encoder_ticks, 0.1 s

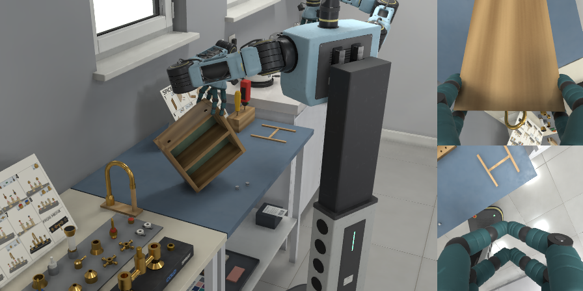R joints 109 63 -92 95 -80 105 -55, 474 -331 1325, 0 0 -100, -3 -100 0, 0, tips 19 -7 128, 19 3 126, -19 4 127, -19 -6 127. L joints 65 54 -74 122 66 -109 59, 397 237 1149, 3 30 -95, -100 9 0, 105, tips 19 60 132, 19 -61 132, -19 -61 131, -19 60 132. Torso joints 928. Base. Camera -1160 1236 1869, 75 -50 -43, -56 -83 0
3291,2766,1006,3133,1140,3237,1422,0,19,-7,128,19,3,126,-19,4,127,-19,-6,127,2783,2658,1211,3440,2802,808,2720,105,19,60,132,19,-61,132,-19,-61,131,-19,60,132,928,0,0,2048

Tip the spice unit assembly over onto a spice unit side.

3292,2762,1007,3131,1142,3239,1424,0,19,9,119,19,-20,110,-19,-20,110,-19,18,110,2846,2483,1061,3372,2769,751,2852,90,19,25,134,19,-6,129,-19,-4,128,-18,7,130,927,0,0,2048
